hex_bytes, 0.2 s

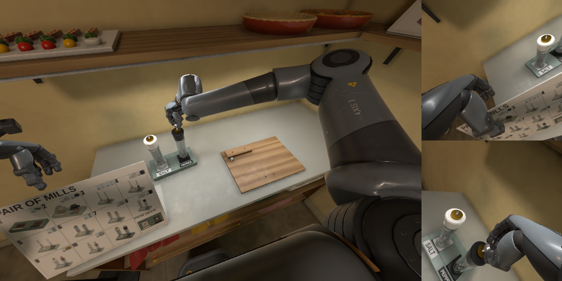R -151 405 479, -1 100 1, -72 -1 70, 17, tips 17 30 123, 25 64 124, 6 62 124, -14 43 56. L -448 346 190, 18 94 -30, 50 -35 -79, 59, tips 17 -9 124, 27 -85 125, 6 -85 125, -16 -85 121. Base. Head -16 47. Camera 683, 0 73 68, 100 0 0

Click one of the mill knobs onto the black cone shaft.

8077FE824800800800F98800800800800800800800800800800800800800800800800800800607800800800800800800800800800800800800800800800800800
